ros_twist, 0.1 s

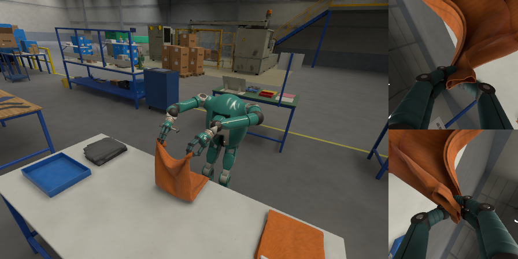R 785 -107 334, 85 24 -47, 32 47 82, 0, tips 0 -3 141, 12 6 145, -12 5 145. L 789 104 333, 86 -24 -46, -31 46 -83, 0, tips 0 8 145, 12 -2 145, -12 -3 148. Base. Camera 1514 538 909, -78 -44 -45, -52 86 5

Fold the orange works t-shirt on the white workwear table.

right_twist: {linear: {x: -0.067, y: -0.008, z: -0.040}, angular: {x: 0.06, y: 0.00, z: 0.00}}
right_gripper: {position: 0.000}
right_thumb: {thumb_x: 0.000, thumb_y: 0.000, thumb_z: 0.000}
right_index: {index_x: 0.000, index_y: 0.000, index_z: 0.000}
right_middle: {middle_x: 0.000, middle_y: 0.000, middle_z: 0.000}
left_twist: {linear: {x: -0.071, y: 0.015, z: -0.041}, angular: {x: -0.13, y: -0.01, z: 0.01}}
left_gripper: {position: 0.000}
left_thumb: {thumb_x: 0.000, thumb_y: 0.000, thumb_z: 0.000}
left_index: {index_x: 0.000, index_y: 0.000, index_z: 0.000}
left_middle: {middle_x: 0.000, middle_y: 0.000, middle_z: 0.000}
cmd_vel: {linear: {x: 0.000, y: 0.000}, angular: {z: 0.00}}
